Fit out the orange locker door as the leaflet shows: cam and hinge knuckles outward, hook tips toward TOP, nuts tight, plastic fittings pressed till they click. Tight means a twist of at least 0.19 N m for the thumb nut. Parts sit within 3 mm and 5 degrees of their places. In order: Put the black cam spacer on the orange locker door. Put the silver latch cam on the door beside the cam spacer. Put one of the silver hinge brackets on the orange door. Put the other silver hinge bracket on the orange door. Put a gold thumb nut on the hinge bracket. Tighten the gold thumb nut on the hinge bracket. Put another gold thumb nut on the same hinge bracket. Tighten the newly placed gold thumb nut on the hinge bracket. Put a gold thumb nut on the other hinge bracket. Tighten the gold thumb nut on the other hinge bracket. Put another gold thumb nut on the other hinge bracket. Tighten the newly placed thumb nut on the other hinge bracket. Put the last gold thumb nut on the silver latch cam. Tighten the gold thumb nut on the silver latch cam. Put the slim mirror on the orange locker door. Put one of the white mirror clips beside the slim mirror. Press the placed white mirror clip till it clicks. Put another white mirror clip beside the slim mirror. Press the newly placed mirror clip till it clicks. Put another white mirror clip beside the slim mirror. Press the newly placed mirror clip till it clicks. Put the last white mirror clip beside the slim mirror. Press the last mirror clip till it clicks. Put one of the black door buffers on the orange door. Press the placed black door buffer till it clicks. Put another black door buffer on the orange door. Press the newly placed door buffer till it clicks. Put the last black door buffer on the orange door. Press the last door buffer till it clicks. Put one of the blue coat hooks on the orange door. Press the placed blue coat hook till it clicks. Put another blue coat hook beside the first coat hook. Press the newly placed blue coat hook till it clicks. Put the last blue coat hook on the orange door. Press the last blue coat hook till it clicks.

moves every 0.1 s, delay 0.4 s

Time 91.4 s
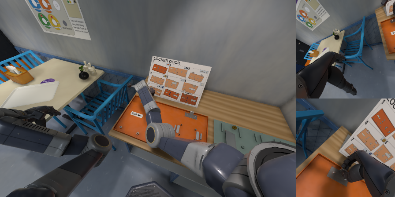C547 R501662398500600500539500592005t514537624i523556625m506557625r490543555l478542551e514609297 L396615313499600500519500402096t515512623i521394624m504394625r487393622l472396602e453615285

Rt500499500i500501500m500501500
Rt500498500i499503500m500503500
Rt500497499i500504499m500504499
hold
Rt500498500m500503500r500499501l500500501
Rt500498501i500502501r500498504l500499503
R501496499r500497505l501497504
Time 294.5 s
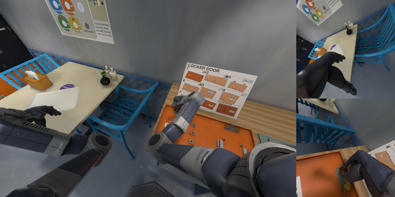C547 R552661371501600499451501587001t515535624i516558626m506544574r490540566l479539560e519617292 L396615313499600500519500402096t515512623i521394624m504394625r487393622l472396602e453614285

R502503498500458501500
R502507497500482501500
R499507498500511500500e491505494
R499507498500539499500e470517480
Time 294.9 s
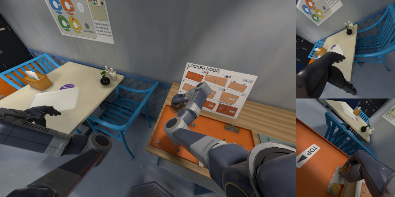C547 R551661371501600500404501528001t515535624i516558626m506544574r490540566l479539560e533613304 L396615313499600500519500402096t515512623i521394624m504394625r487393622l472396602e453615285

R501507498500555499500i500501500e460522469
R502507498499559500500e458520463
R503507498499560500500t500501500i499503500e458515461
R503506498499560499500i499504501e459510459
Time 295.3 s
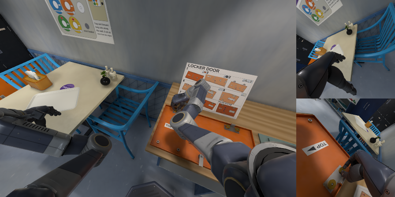C547 R551662372500600500404499527000t515535624i516556625m506544574r490540566l479539560e536612306 L396615313499600500519500402096t515512623i521394624m504394625r487393622l472396602e453615286

R503506497499558499500e461503462
R504506497499556499500t501502500e463494470
R503505497499552500500i499503501e465485480
R503505497500546500500e470479490
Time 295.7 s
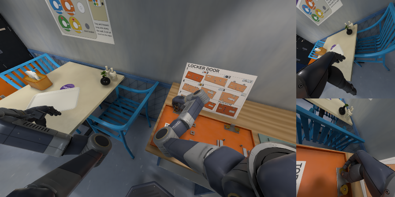C547 R551663372499600500460499592001t514534624i516556624m506544574r490540566l479539560e518618290 L396615314499600500519500402096t515512623i521394624m504394625r487393622l472396602e453615286

R503505497499542499500e476478497
R503505497499533499500t502500500e485483501
R502505497500517500500e494492500
R502505496e499499499
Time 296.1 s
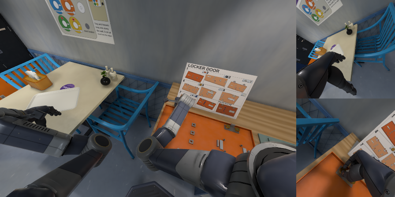C547 R552663372499600501535500594000t514536624i516558625m506544574r490540566l479539560e503612282 L396615314499600500519500402096t515512623i521394624m504394625r487393622l472396602e453615286

hold
hold
R503502497499485500500i500503501e512517495
R502498498499468500500
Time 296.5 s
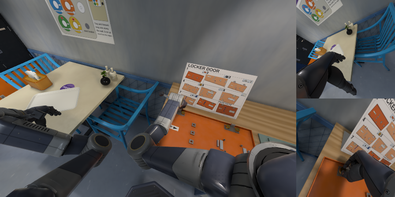C547 R552663372500600501560500580000t515536624i516558625m506544574r490540566l479539560e499607282 L396615313499600500519500402096t515512623i521394624m504394625r487393622l472396602e453615286

R502496499500461500500
R502496499501456500500t499499500i499501500
R502497499501450500500i500498499
R501498499500446501500e537507529
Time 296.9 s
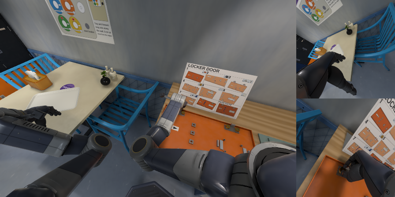C547 R552662371500600500546500589000t516536624i516559626m506544574r490540566l479539560e501610281 L396615313500600500519500402096t515512623i521394624m504394625r487393622l472396602e453615285

R501499498500444501500
R501499499501442501500e540491539
R502500499501442501500
R501498499501442501500
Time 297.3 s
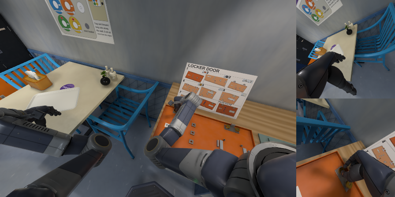C547 R552661371500600499467501594001t515535624i516559625m506544574r490540566l479539560e517619288 L396615313499600500519500402096t515512623i521394624m504394625r487393622l472396602e453615285

R501499498500444500500e541476532
R501504497500463500500
R501508497
R499507498500517501500
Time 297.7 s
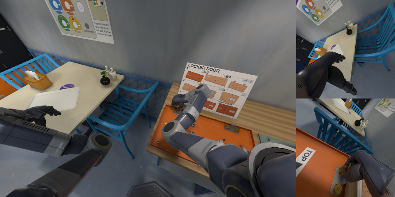C547 R551661371500600500406500534001t515535624i516558625m506544574r490540566l479539560e535613304 L396615313499600500519500402096t515512623i521394624m504394625r487393622l472396602e453614285

R499507498500544500500
R501507499500557499500e459523467
R502506499499559499500i499503502e457518463
R503506499499559499500i499504502e459515460
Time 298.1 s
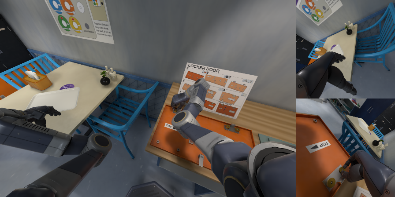C547 R552662371499600500401499512000t515535624i516557624m506544574r490540566l479539560e540611308 L396615313499600500519500402096t515512623i521394624m504394625r487393622l472396602e453615285

R503506498499560499500i499506502e460511459
R504506497499558499500i498507502e462503463
R504506497500556499500i498508502e464493471
R504506497500551499500e467485481
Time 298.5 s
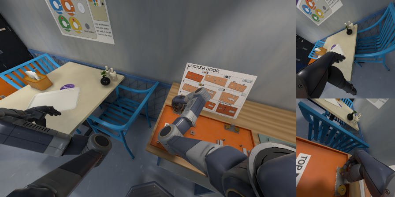C547 R551663372499600500444500583000t515535624i517554624m506544574r490540566l479539560e523619293 L396615314499600500519500402096t515512623i521394624m504394625r487393622l472396602e453615286

R504507497500545499500i498508502e472480491
R504507497499542499500i498508502e478479499
R503506497499529500500e487486502
R503507497499512500500i498508502
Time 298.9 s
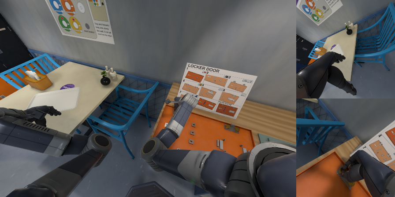C547 R552662372499600500523500597000t515535624i516556625m506544574r490540566l479539560e507616282 L396615314500600500519500402096t515512623i521394624m504394625r487393622l472396602e454615286

Ri498509503
hold
R503507497499501500500
R503507497499499500500i498511502
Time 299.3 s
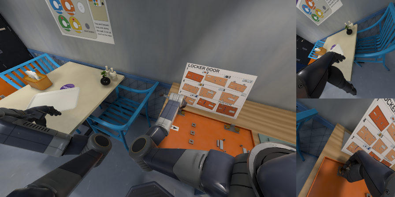C547 R552662372500600501559499580000t515535624i516556625m506544574r490540566l479539560e501609281 L396615314500600500519500402096t515512623i521394624m504394625r487393622l472396602e454615286

R503504497499485500500
R504500498499469500500
R504496499500461500500i499506500
R502496499500455501500i500500499
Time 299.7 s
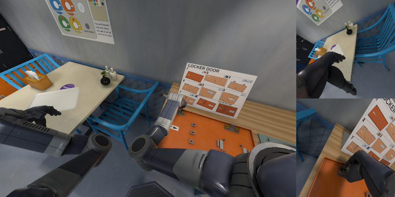C547 R552662372500600501559499581000t515535624i516556626m506544574r490540566l479539560e500609282 L396615314500600500519500402096t515512623i521394624m504394625r487393622l472396602e454615286

R501497499500450501500i501494498e534513520
R501499499501447501500i501494499
R501499499501444501500e539499534
R501500498501443501500
